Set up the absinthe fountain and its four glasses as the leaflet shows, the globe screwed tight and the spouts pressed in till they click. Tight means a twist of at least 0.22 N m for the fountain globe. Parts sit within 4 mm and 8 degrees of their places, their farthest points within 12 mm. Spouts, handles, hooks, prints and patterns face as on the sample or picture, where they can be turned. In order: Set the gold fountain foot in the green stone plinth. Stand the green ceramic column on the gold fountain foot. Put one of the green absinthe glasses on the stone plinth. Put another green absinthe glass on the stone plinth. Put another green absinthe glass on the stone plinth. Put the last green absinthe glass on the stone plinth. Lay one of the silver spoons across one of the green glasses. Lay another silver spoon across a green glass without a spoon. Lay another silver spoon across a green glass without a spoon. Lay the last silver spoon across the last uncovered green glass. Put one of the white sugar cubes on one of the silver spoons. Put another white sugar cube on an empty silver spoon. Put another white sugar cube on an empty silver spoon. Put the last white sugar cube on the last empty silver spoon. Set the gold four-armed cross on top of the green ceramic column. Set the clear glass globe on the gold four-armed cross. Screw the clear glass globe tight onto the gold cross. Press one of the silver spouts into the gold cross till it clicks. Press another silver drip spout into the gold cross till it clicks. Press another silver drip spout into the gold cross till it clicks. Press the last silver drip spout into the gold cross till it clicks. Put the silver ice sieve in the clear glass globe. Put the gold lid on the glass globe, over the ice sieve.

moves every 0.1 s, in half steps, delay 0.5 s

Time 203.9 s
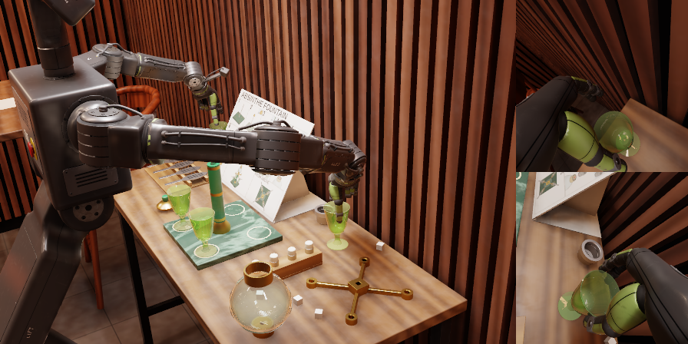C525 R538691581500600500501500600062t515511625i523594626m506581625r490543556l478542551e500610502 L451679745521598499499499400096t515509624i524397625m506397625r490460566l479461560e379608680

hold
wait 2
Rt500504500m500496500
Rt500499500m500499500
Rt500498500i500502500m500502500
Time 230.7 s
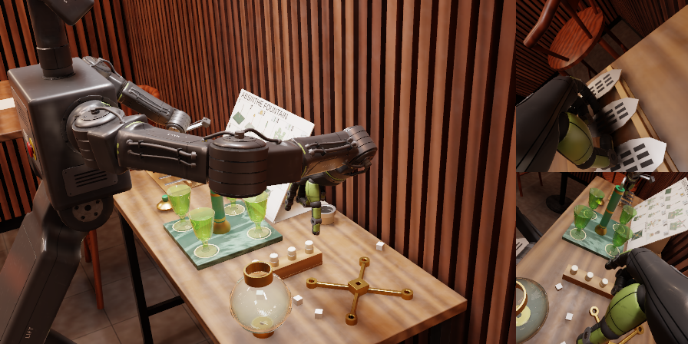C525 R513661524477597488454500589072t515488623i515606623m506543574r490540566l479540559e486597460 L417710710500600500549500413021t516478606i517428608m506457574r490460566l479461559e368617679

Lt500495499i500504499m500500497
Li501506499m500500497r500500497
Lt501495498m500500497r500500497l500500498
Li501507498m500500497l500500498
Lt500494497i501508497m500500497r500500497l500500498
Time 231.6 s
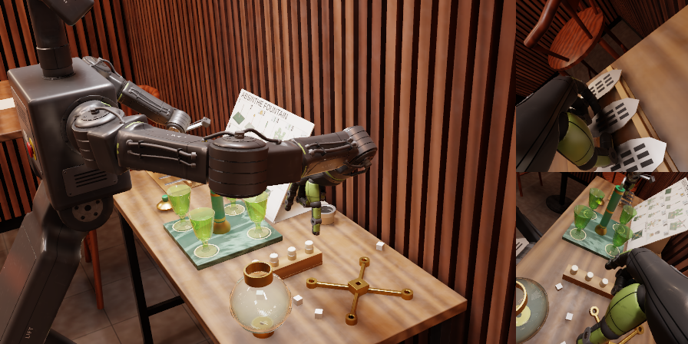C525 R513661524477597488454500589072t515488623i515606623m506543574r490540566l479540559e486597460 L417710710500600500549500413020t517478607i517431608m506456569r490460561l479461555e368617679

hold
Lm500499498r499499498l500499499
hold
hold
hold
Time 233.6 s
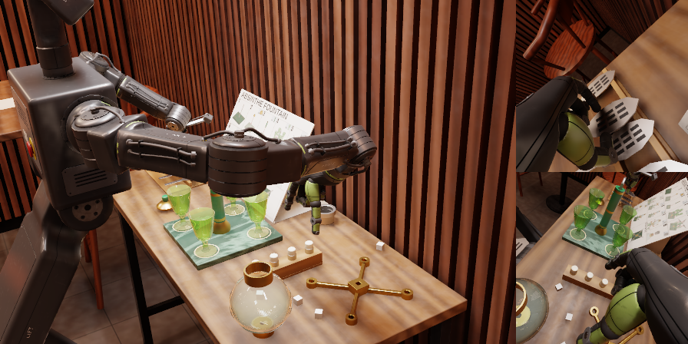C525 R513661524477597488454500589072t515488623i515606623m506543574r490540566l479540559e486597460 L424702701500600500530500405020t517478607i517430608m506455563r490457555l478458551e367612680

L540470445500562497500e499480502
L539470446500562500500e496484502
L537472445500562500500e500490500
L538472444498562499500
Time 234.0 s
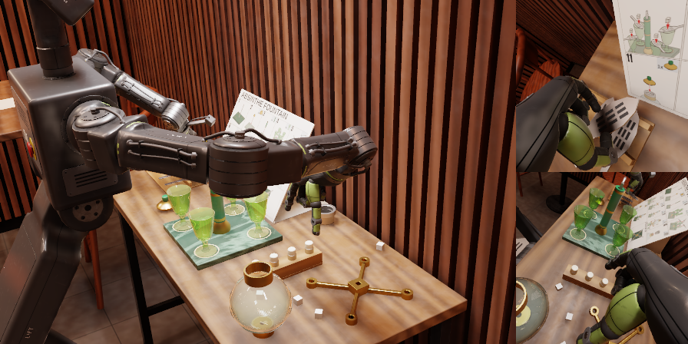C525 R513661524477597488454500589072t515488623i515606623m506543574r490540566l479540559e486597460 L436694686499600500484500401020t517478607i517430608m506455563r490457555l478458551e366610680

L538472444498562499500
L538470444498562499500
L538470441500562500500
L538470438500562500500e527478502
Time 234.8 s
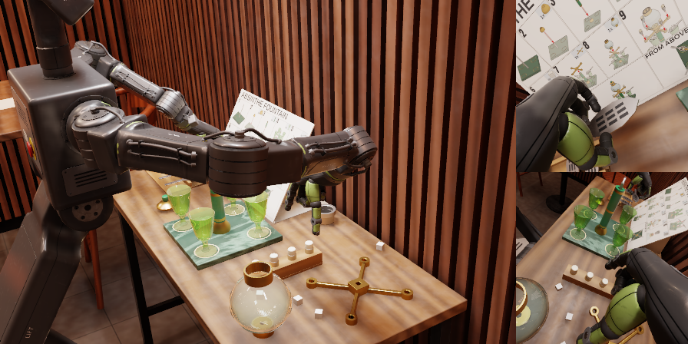C525 R513661524477597488454500589072t515488623i515606623m506543574r490540566l479540559e486597460 L454682661499600500408500460020t517478607i517430608m506455563r490457555l478458551e367604681

L531500427501544498500e564488488
L523508447500528497500
L510508472498514499500
hold
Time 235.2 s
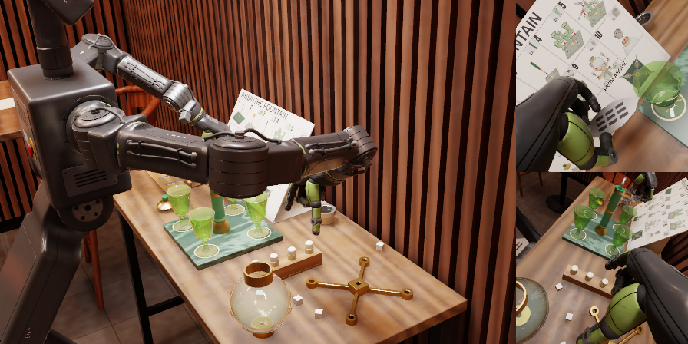C525 R513661524477597488454500589072t515488623i515606623m506543574r490540566l479540559e486598460 L462677647500600500400500499020t517478607i517430608m506455563r490457555l478458551e378598680

L496500499
hold
hold
hold
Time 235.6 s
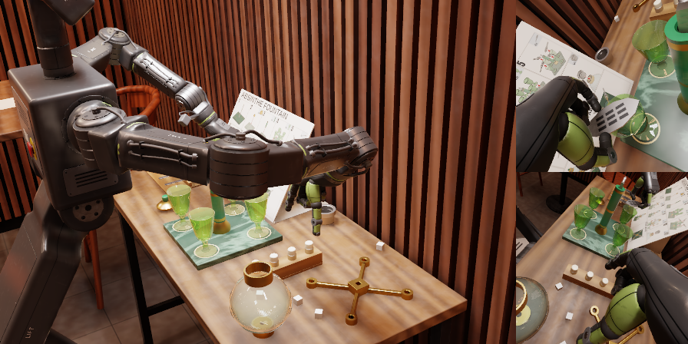C525 R513661524477597488454500589072t515488623i515606623m506543574r490540566l479540559e486598460 L469678633500600500404500527020t516477607i518430609m506455563r490457555l478458551e388597678

hold
hold
L496498502
hold
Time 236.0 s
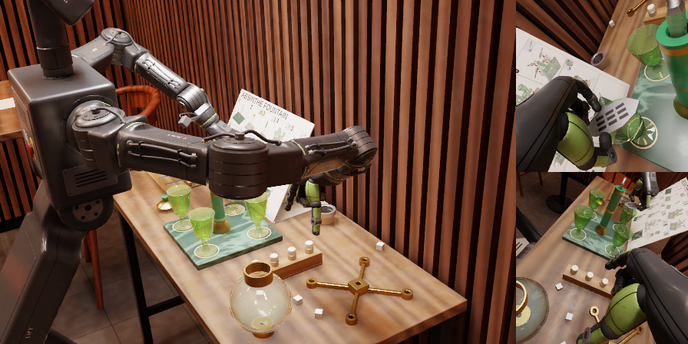C525 R513661524477597488454500589072t515488623i515606623m506543574r490540566l479540559e486598460 L469678633500600500404500528020t516477607i518430609m506455563r490457555l478458551e388597678

L496498502
hold
hold
hold
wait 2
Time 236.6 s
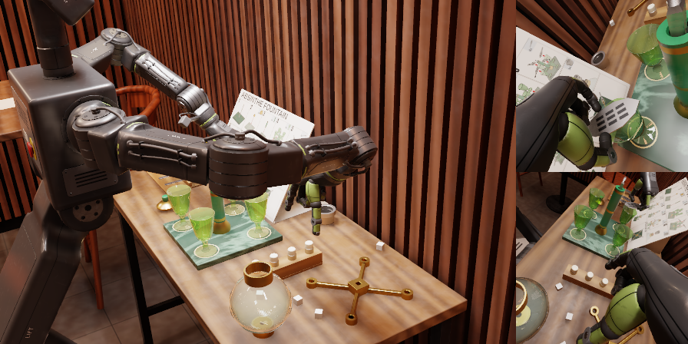C525 R513661524477597488454500589072t515488623i515606623m506543574r490540566l479540559e486598460 L469678633500600500404500528020t516477607i518430609m506455563r490457555l478458551e388597678

L498508499
L500518497
L501520498
L500514500500498500500
L497508500
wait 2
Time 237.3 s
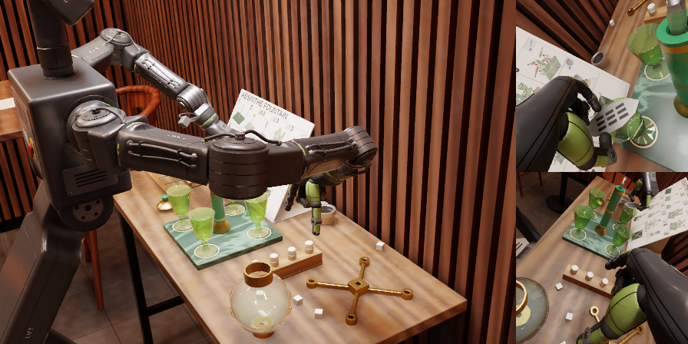C525 R513661524477597488454500589072t515488623i515606623m506543574r490540566l479540559e486598460 L469679633500600500404500528020t516477607i518430609m506455563r490457555l478458551e388598678

hold
hold
L497498500500502500500t500497499i500505498
L497496500t499500500i500501500
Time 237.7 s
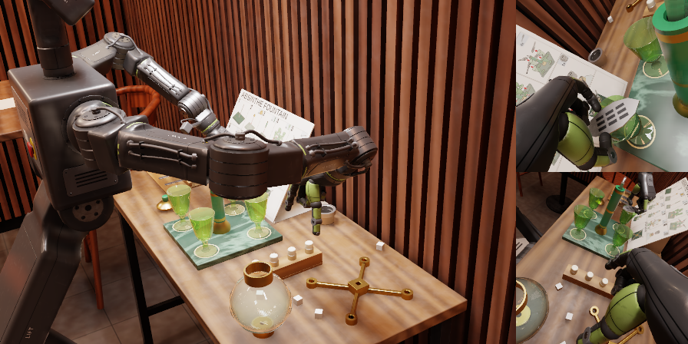C525 R513661524477597488454500589072t515488623i515606623m506543574r490540566l479540559e486598460 L469682633500600500404500527020t516477607i518430609m506455563r490457555l478458551e389600678

L497494500t500502500i500498500
L497492500t499505500i500495500
L497484500t500504500i500494500m500500501
L497478500t500502500i499496499m500501505r500501502l500501501
L497484500t501500500i499499499m500501506r500502506l501502505
Lm500500506r500502504l501503505
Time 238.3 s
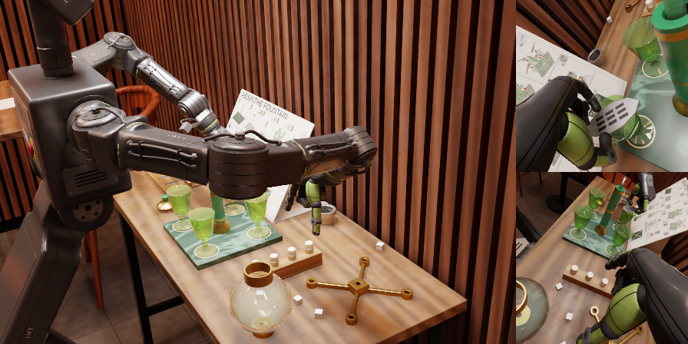C525 R513661524477597488454500589072t515488623i515606623m506543574r490540566l479540559e486598460 L469682633500600500404500528020t516477607i517430609m506455563r490457555l478458551e389600678

Lm500500506r500502507l501502506
Lm500500505l500500503
Lm500500504r500501505l500500503
Lm500500502r500500502
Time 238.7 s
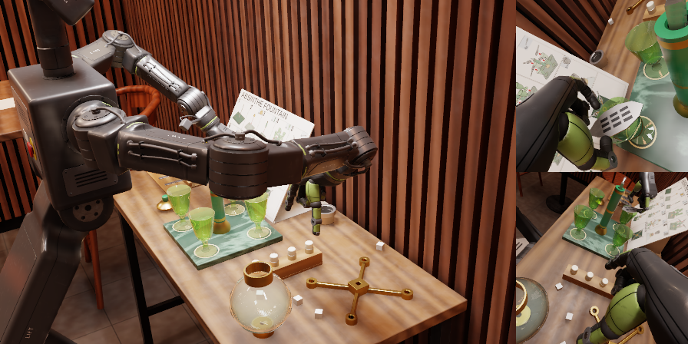C525 R513661524477597488454500589072t515488623i515606623m506543574r490540566l479540559e486598460 L469679633500600500404500528026t515481607i517425608m506456565r490457556l478458551e388598678

hold
Lr500500501l501500501
hold
hold
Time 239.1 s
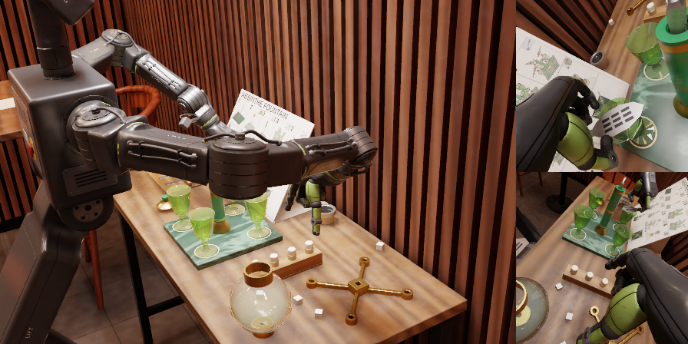C525 R513661524477597488454500589072t515488623i515606623m506543574r490540566l479540559e486598460 L469679633500600500404500528026t516481607i516425608m506456573r490460565l478460558e388598678

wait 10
L489494514500502500500t500502500i500498500
L476492532500506500500
L460500555500514500500e447494511
L446510575500520500500e422514514
L441518581500524500500e419530511
L444518578501526498500e422544504
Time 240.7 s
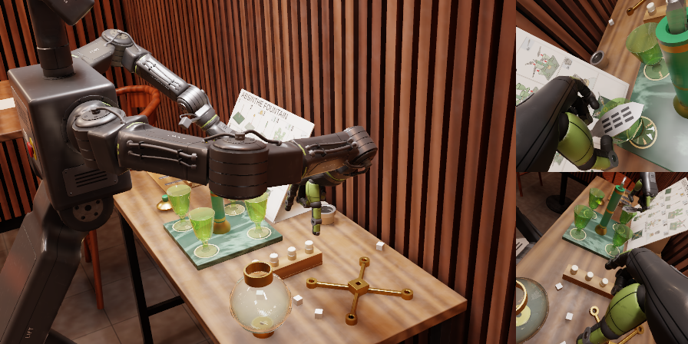C525 R513661524477597488454500589072t515488623i515606623m506543574r490540566l479540559e486598460 L469679633500600500404500528026t516481607i516425608m506456574r490460566l479461559e387597678

L444520581501530498500e429552499
L438526589500536500500
L434528593500540500500
L434530593500540500500
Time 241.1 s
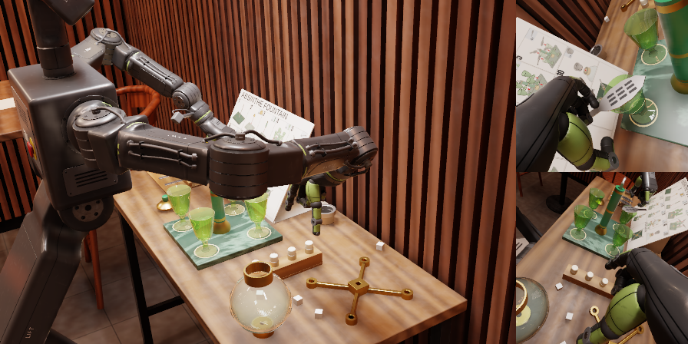C525 R513661524477597488454500589072t515488623i515606623m506543574r490540566l479540559e486598460 L460680646499600500408500538029t516483607i516423608m506456574r490460566l479461559e373599681

L435534592500540500500
L437538590501538498500
L440542586501534498500
L443544580502530501500e533524498
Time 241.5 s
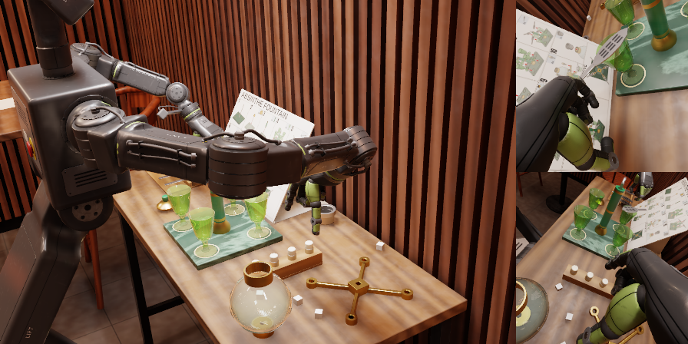C525 R513661524477597488454500589072t515488623i515606623m506543574r490540566l479540559e486598460 L447685664500600500419500559029t516483607i516423608m506456574r490460566l479461559e360608680

L451542566502522501500e540522499
L465536549503514500500
L478526531503508500500
hold
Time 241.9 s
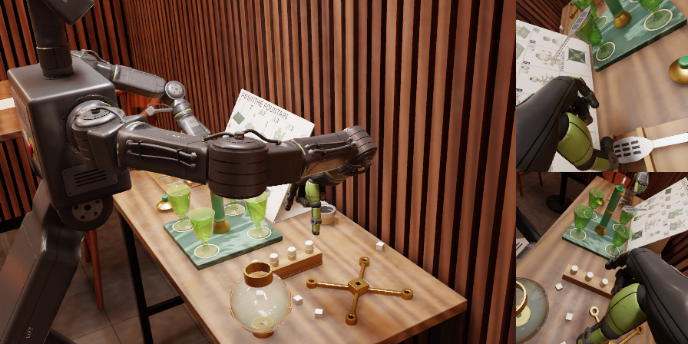C525 R513661524477597488454500589072t515488623i515606623m506543574r490540566l479540559e486598460 L434693684500600500438501579029t516483607i516423608m506456574r490460566l479461559e361613679

hold
hold
L498498499500500500500
hold
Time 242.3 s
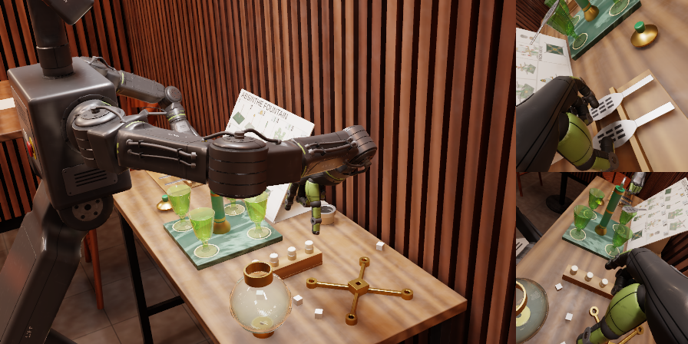C525 R513661524477597488454500589072t515488623i515606623m506543574r490540566l479540559e486598460 L425702697500600500450500587029t516483607i516423608m506456574r490460566l479461559e367618679

hold
hold
hold
L489508488500502500500
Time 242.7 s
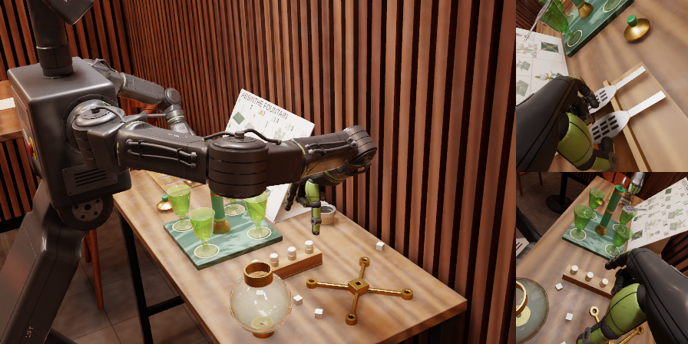C525 R513661524477597488454500589072t515488623i515606623m506543574r490540566l479540559e486598460 L424703698500600500451500587029t516483607i516423608m506456574r490460566l479461559e367618679

L481518482
L483526483500502500500
L489530491
L494526495
L498516499
L501508498
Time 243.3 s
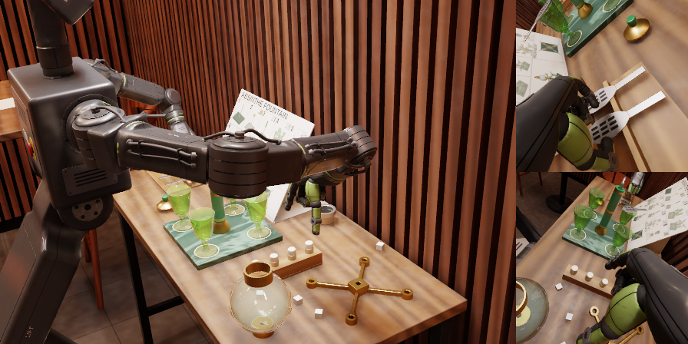C525 R513661524477597488454500589072t515488623i515606623m506543574r490540566l479540559e486598460 L423704697500600500452500588029t516483607i516423608m506456574r490460566l479461559e366619678

Lt499500500
hold
hold
hold
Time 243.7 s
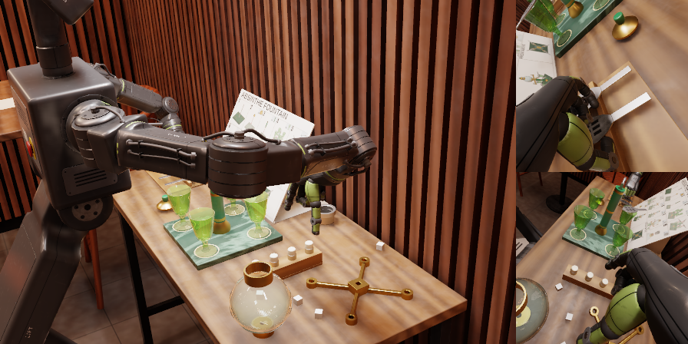C525 R513661524477597488454500589072t515488623i515606623m506543574r490540566l479540559e486598460 L421710695500600500452500588029t516483607i516423607m506456574r490460566l479461559e366621678

L506500502500502500500
L511498506i499499501
L515498510t499500500
L515498507
L510498503
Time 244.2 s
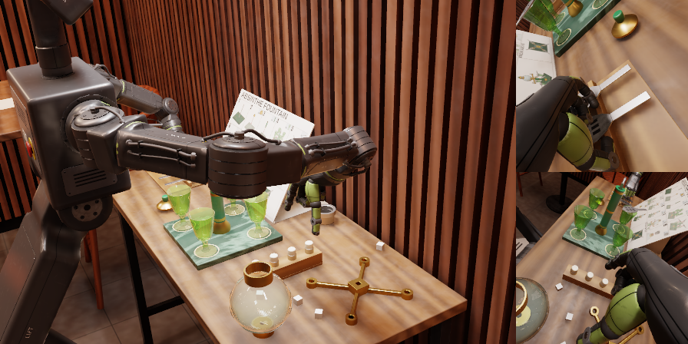C525 R513661524477597488454500589072t515488623i515606623m506543574r490540566l479540559e486598460 L421710695500600500452500588028t517483607i516423607m506456574r490460566l479461559e367621678

hold
hold
Li500501499
hold
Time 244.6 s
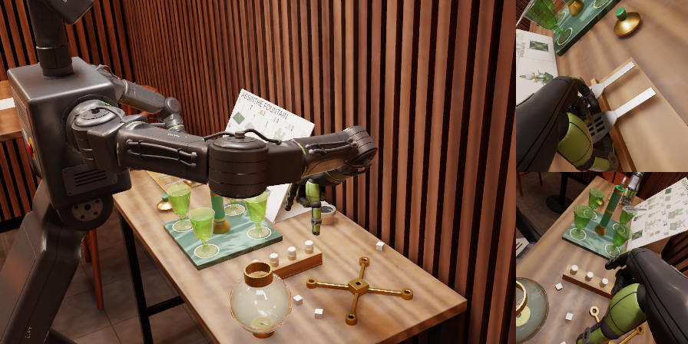C525 R513661524477597488454500589072t515488623i515606623m506543574r490540566l479540559e486598460 L424710697500600500453500588029t516483607i516423608m506456574r490460566l479461559e370623677

Lt501495500i501504500
Li500505500
L498496499
Lt501497500i501505500
Li501505500
Li500505500
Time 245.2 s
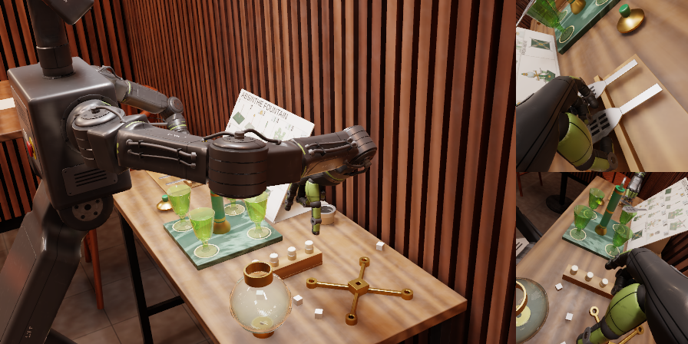C525 R513661524477597488454500589072t515488623i515606623m506543574r490540566l479540559e486598460 L425710697500600500453500588028t516483607i516423607m506456574r490460566l479461559e371623677

Lt499502499i500501499
Lt499498498i500503498m500500498r500500498l500500499
Lt500495498i501505497m500500497r500500497l500500497
Lt501494499m500500497
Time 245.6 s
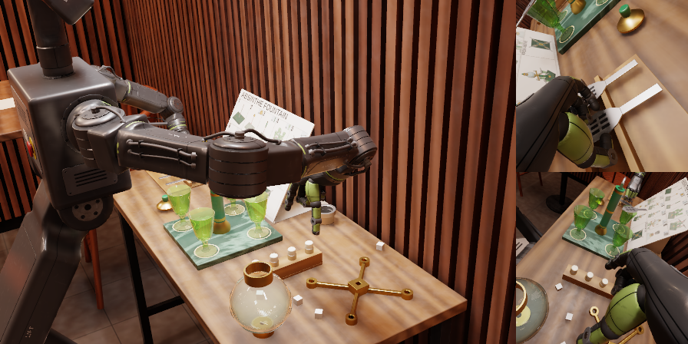C525 R513661524477597488454500589072t515488623i515606623m506543574r490540566l479540559e486598460 L425710697500600500453500588020t517478607i517429608m506456574r490460566l479461559e371623677

Lt500493499i501508498m500500497r500500497
Lt500493498m500500497r500500497l501499498
Lm500500497l501499498
Lm500500497r500500497l501499498
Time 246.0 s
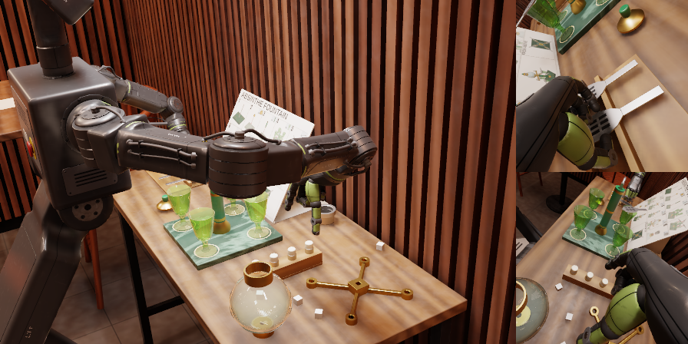C525 R513661524477597488454500589072t515488623i515606623m506543574r490540566l479540559e486598460 L425710697500600500453500588020t517478606i517430607m506456572r490460564l479461557e371623677

Lm500500497r500500497l500500498
hold
Lm500500497r500499497l500500498
L500498497
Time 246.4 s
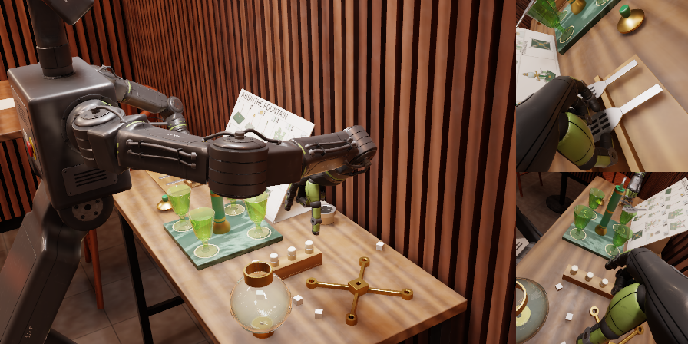C525 R513661524477597488454500589072t515488623i515606623m506543574r490540566l479540559e486598460 L425710697500600500453500588020t517478607i517430608m506456569r490460561l479460555e371623677

hold
Lm500499498r499499499l500499499
hold
hold
Lr500498499l500499499
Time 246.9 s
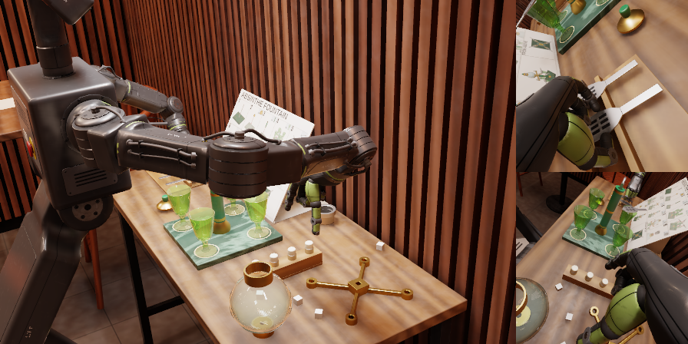C525 R513661524477597488454500589072t515488623i515606623m506543574r490540566l479540559e486598460 L425710697500600500453500588020t517478607i517430608m506456565r490460558l479460553e371623677

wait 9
L500496497
L499482494
L499466489500502500500
L500458462500508500500
L506458430500514500500e465462508
L508456405500520500500
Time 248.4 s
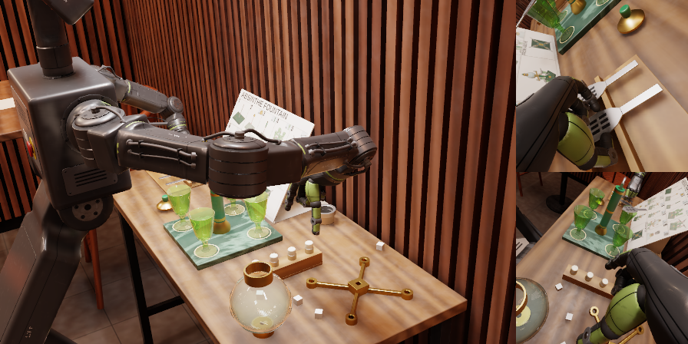C525 R513661524477597488454500589072t515488623i515606623m506543574r490540566l479540559e486598460 L425710697500600500453500588021t517478607i517430608m506455562r490457556l478458551e371623677

L506452394500524500500
L507452390500528500500
L506454389497532500500
L505454390497534500500e507482504
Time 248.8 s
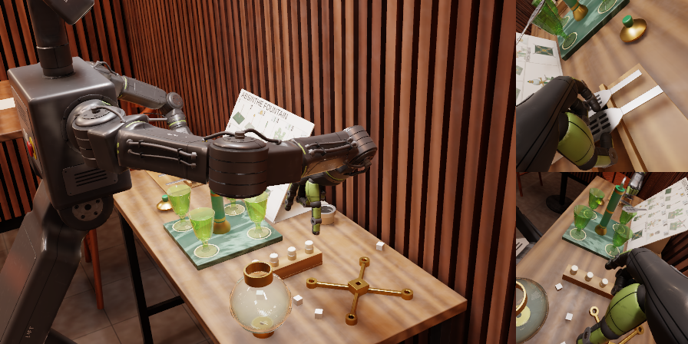C525 R513661524477597488454500589072t515488623i515606623m506543574r490540566l479540559e486598460 L425703691500600500456500590021t517478607i517430608m506455562r490457556l478458551e364616679

L505454390497536500500
L504456387498536499500
L504458387500534500500
L504460387499532502500
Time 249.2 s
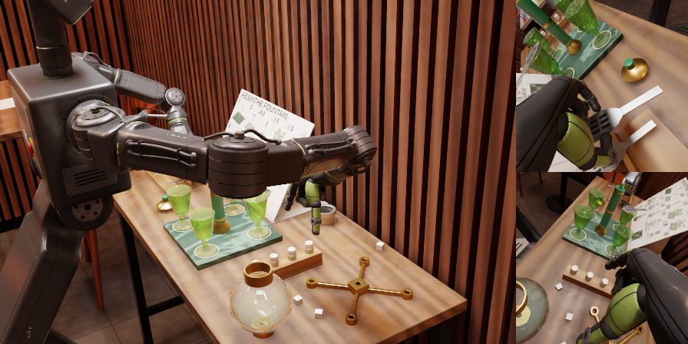C525 R513661524477597488454500589072t515488623i515606623m506543574r490540566l479540559e486598460 L427694669500600501474499597021t517478607i517430608m506455562r490457556l478458551e360612679

L505462390497530500500
L506470394498526499500e568496496
L506476401500522500500
L506490420500516500500
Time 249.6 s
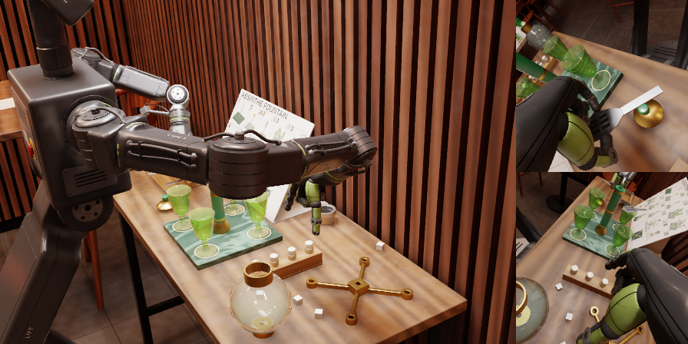C525 R513661524477597488454500589072t515488623i515606623m506543574r490540566l479540559e486598460 L428685645500600500500500600021t517478607i517430608m506455562r490457556l478458551e365609680

L503502443497510500500
L500504472
hold
L497500500
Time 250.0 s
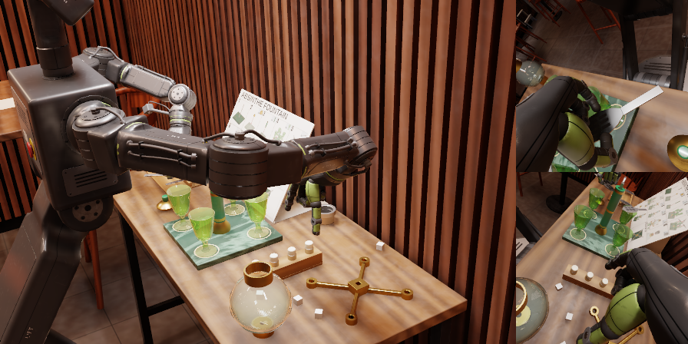C525 R513661524477597488454500589072t515488623i515606623m506543574r490540566l479540559e486598460 L430677619500600501523499597021t517478607i517430608m506455562r490457556l478458551e378609679

hold
hold
hold
hold
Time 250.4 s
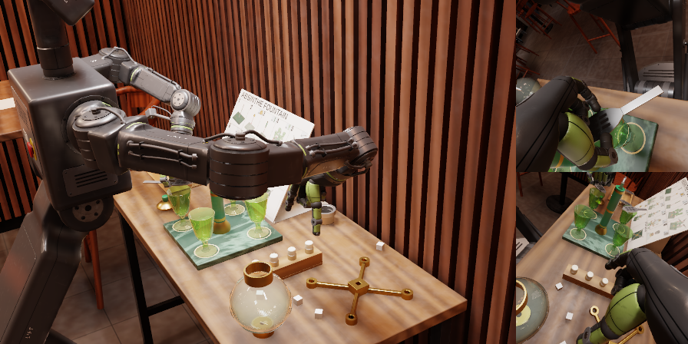C525 R513661524477597488454500589072t515488623i515606623m506543574r490540566l479540559e486598460 L431678611500600500528500596021t517478607i517430608m506455562r490457556l478458551e384611678

hold
L497498503
hold
hold
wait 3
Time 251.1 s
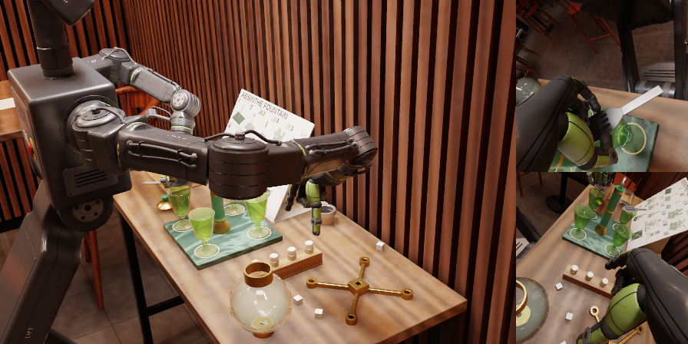C525 R513661524477597488454500589072t515488623i515606623m506543574r490540566l479540559e486598460 L431678611500600500528500596021t517478607i517430608m506455562r490457556l478458551e384611678

L496508499
L495518496
L495522496
L498516499
L500508500
L497502500
hold
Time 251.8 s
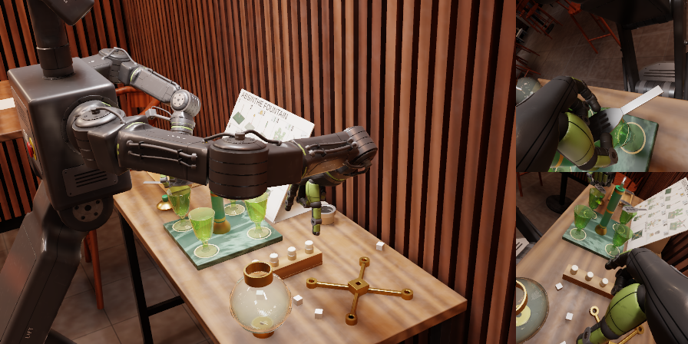C525 R513661524477597488454500589072t515488623i515606623m506543574r490540566l479540559e486598460 L430679612500600500528500596021t517478607i517430608m506455562r490457556l478458551e384612678

L497498500
hold
Lt499495498i501507497
Lt500498499i501502499
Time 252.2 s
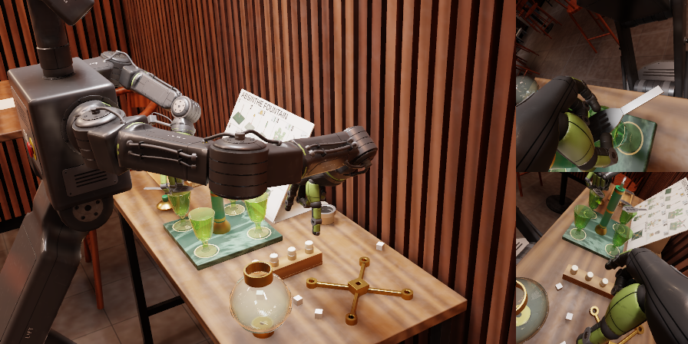C525 R513661524477597488454500589072t515488623i515606623m506543574r490540566l479540559e486598460 L431682611500600500528500596021t517478607i517430608m506455562r490457556l478458551e385613678

Lt500501500i500499500
L497494500t500504500i500497500
L497492500i499496500
L497484500t500502500i499496500m500501503r500502502l500501502
L497478500m500501506r500501504l500501503
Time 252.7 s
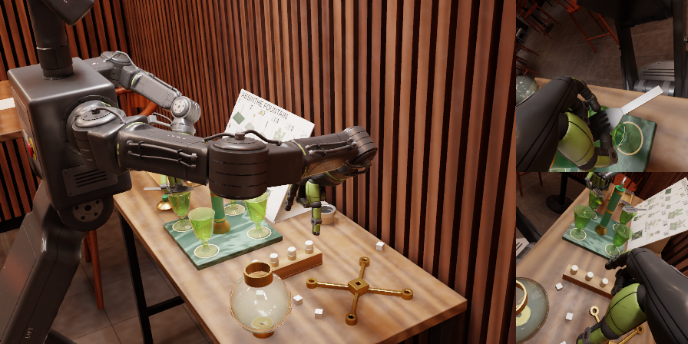C525 R513661524477597488454500589072t515488623i515606623m506543574r490540566l479540559e486598460 L430683611500600500528500596021t517478607i517430608m506455562r490457556l478458551e385613678

L497484500m500500507r500503504l501502506
Lm500500506r500501506l500501503
Lm500500506r500501503
Lr500500502l500500502
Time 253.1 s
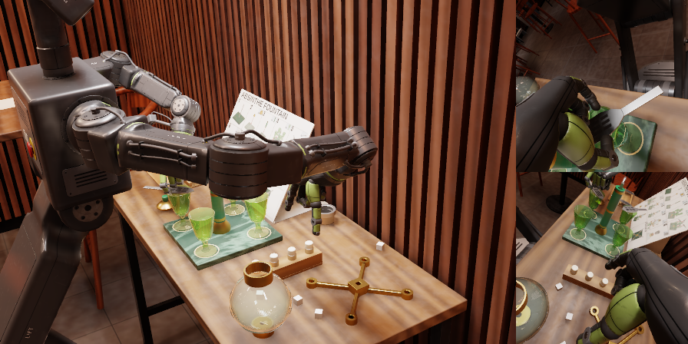C525 R513661524477597488454500589072t515488623i515606623m506543574r490540566l479540559e486598460 L430681611500600500528500596026t517482607i516426608m506455563r490457556l478458551e384613678

Lm500500503r500500502
hold
Lr500500502l500500502
Lr500500502
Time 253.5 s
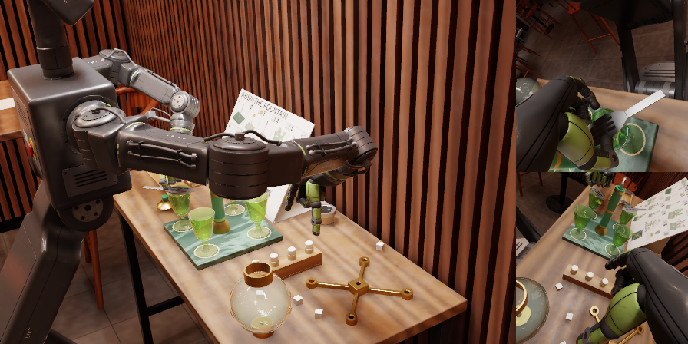C525 R513661524477597488454500589072t515488623i515606623m506543574r490540566l479540559e486598460 L430679611500600500528500596026t517481607i516425608m506456571r490460562l478460556e384612678

hold
Ll501501501
hold
hold
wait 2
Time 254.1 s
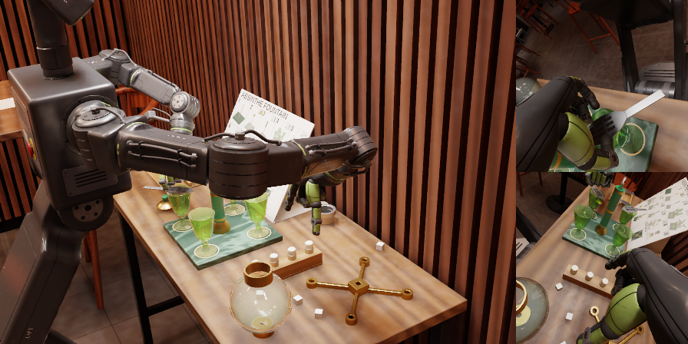C525 R513661524477597488454500589072t515488623i515606623m506543574r490540566l479540559e486598460 L430679611500600500528500596026t517481607i516425608m506456574r490460566l479461559e384612678

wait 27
L499494520500498500500t499502500i500498500
L502492545500492500500
L501502578501482498500e451486509
L498516604501474498500
L493526619500466500500
L490534623500460500500
L491538625500456500500
L492538623502454501500
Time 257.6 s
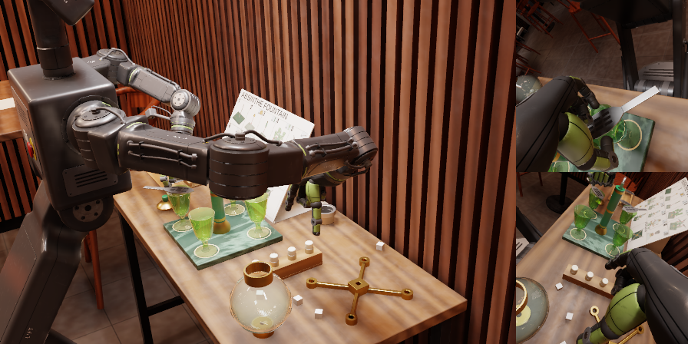C525 R513661524477597488454500589072t515488623i515606623m506543574r490540566l479540559e486598460 L431678617500600500524500597028t516483607i516423608m506456574r490460566l479461559e378610679

L497542621503456500500e476500498
L499544618501458498500
L504544615501462498500
L505546605502468501500
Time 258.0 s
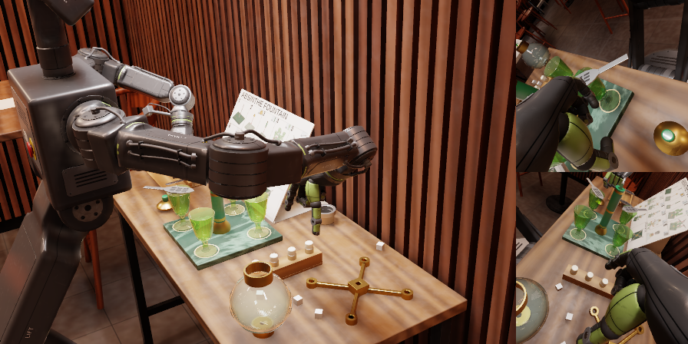C525 R513661524477597488454500589072t515488623i515606623m506543574r490540566l479540559e486598460 L430685643500600499497501600029t516483607i516423608m506456574r490460566l479461559e363611680

L505542582502478501500
L505532553503486500500
L504518527
hold
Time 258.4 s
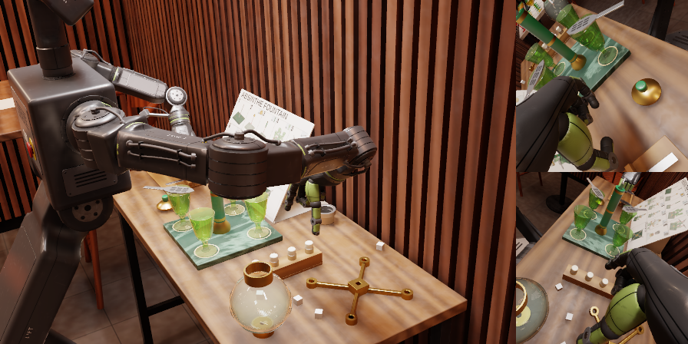C525 R513661524477597488454500589072t515488623i515606623m506543574r490540566l479540559e486598460 L429694669500600499465501594029t516483607i516423608m506456574r490460566l479461559e361613679

hold
hold
hold
hold
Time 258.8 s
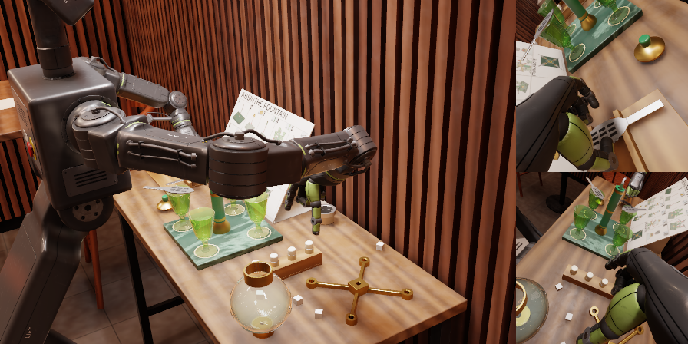C525 R513661524477597488454500589072t515488623i515606623m506543574r490540566l479540559e486598460 L431702685500600500451500587029t516483607i516423608m506456574r490460566l479461559e365617679

hold
hold
L500496497
hold
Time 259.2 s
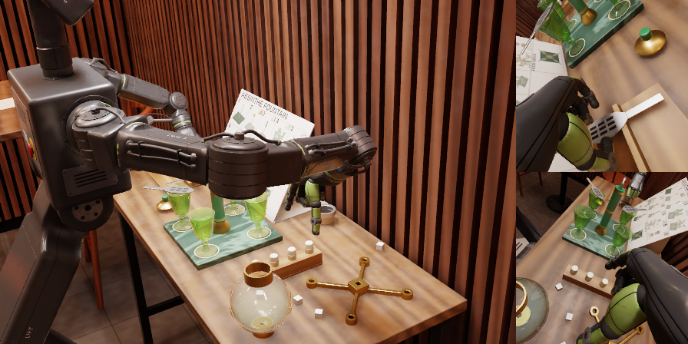C525 R513661524477597488454500589072t515488623i515606623m506543574r490540566l479540559e486598460 L431703686500600500451500587029t516483607i516423608m506456574r490460566l479461559e366617679

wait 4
L503512497500504500500
L507526495500508500500
L505528497
L501520498500504500500
L498514499
